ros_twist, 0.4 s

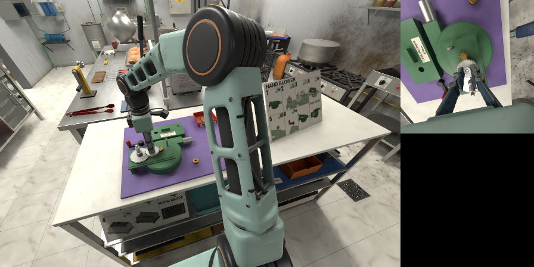R 503 159 103, 1 0 -100, -100 1 -1, 19. Base. Camera 0 109 589, 71 -24 -66, -31 -95 0

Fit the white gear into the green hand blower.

twist: {linear: {x: 0.000, y: 0.000, z: -0.003}, angular: {x: 0.00, y: 0.00, z: 0.00}}
gripper: {position: 0.034}
cmd_vel: {linear: {x: 0.000, y: 0.000}, angular: {z: 0.000}}
